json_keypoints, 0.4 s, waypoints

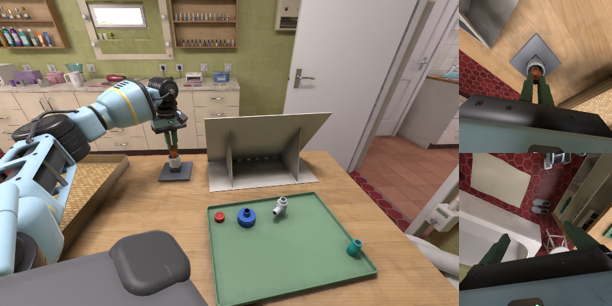R 355 -336 254, 0 0 -100, 0 100 0, 110. L 436 662 127, -1 2 -100, -99 10 2, 11. Base. Head 48 32. Camera 186 66 477, 57 63 -53, 74 -67 0
{"right": {"points": [354.7, -336.3, 374.4, 354.9, -401.3, 254.5, 354.8, -271.3, 254.4]}, "left": {"points": [437.7, 660.3, 246.5, 420.7, 663.6, 126.8, 451.1, 660.6, 126.3]}, "base": [0.0, 0.0, 0.000], "head": [0.836, 0.558]}

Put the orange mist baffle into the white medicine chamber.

{"left": {"points": [437.5, 660.5, 237.6, 425.7, 663.3, 117.8, 445.6, 661.3, 117.5]}, "base": [-0.1, 0.0, 0.000], "head": [0.834, 0.558]}
